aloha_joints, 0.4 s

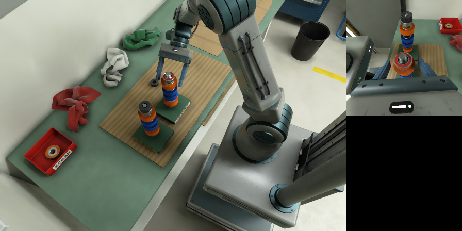R joints -2 26 -38 117 49 89 24, 423 -43 1020, -6 77 -63, 100 7 0, 77. Torso joints 510. Base. Camera 142 404 1693, 26 -42 -87, -89 -44 -6
[-0.026, 0.449, -0.662, 2.049, 0.862, 1.552, 0.423, 0.70, 0.510, 0.000, 0.000, 0.000]

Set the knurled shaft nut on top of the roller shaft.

[0.027, 0.470, -0.673, 1.986, 0.831, 1.611, 0.412, 0.70, 0.510, 0.000, 0.000, 0.000]
